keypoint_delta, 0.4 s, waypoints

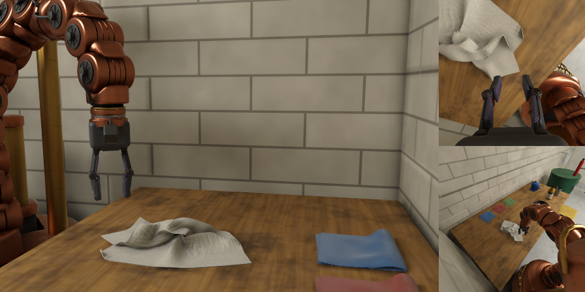R -206 201 772, 0 100 0, -95 0 -33, 41. Camera 297, 0 15 99, 100 0 0

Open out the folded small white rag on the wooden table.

R490504508501500481494499519
